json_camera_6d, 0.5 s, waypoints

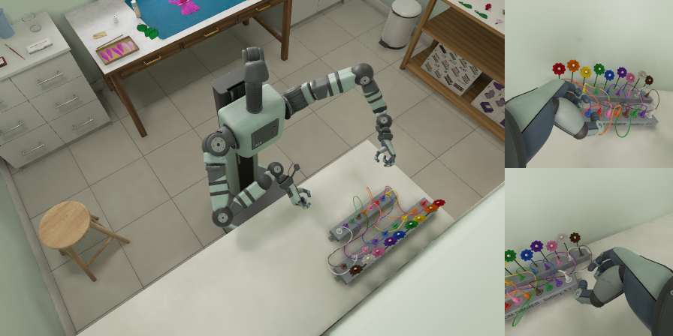R 250 140 1515, 88 28 38, -9 89 -44, 12, tips 15 22 90, 14 57 92, 6 36 62, -8 34 55. L 579 -15 1599, -55 83 11, -77 -55 34, 13, tips 15 -22 91, 14 -57 91, 6 -37 62, -8 -34 56. Base. Camera 1570, -3 -50 -86
{"right": {"position": [0.250, 0.140, 1.515], "rotation": [0.463, -0.354, -0.813, -0.090, 0.893, -0.440], "gripper": 0.012, "thumb": [0.015, 0.022, 0.090], "index": [0.014, 0.057, 0.092], "middle": [0.006, 0.036, 0.062], "ring": [-0.008, 0.034, 0.055]}, "left": {"position": [0.579, -0.015, 1.599], "rotation": [-0.339, -0.101, -0.935, -0.766, -0.548, 0.336], "gripper": 0.013, "thumb": [0.015, -0.022, 0.091], "index": [0.014, -0.057, 0.091], "middle": [0.006, -0.037, 0.062], "ring": [-0.008, -0.034, 0.056]}, "base": [0.000, 0.000, 0.000]}

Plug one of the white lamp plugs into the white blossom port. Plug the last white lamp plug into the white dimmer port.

{"done": true}
